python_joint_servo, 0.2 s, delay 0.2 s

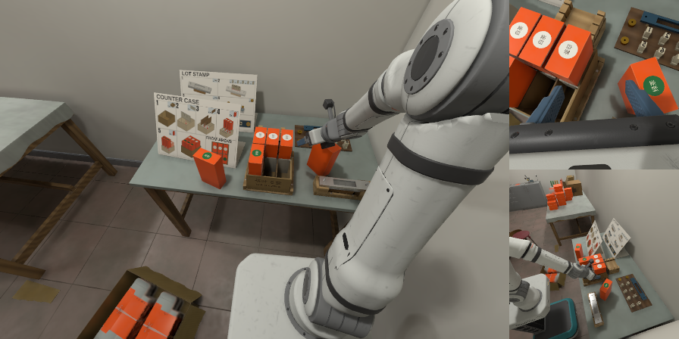R joints 10 12 128 -109 -22 81, 564 -10 239, 55 26 -79, 42 -91 0, 85. Torso joints 485. Base. Camera -1 157 750, 62 5 -78, 8 -100 0
arm.servo_j([0.176, 0.216, 2.236, -1.899, -0.378, 1.417])
arm.gripper.move(0.085)
torso.move(0.485)
base.move(0.000, 0.000, 0.000)

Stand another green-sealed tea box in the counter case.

arm.servo_j([0.464, 0.398, 2.086, -1.840, -0.734, 0.961])
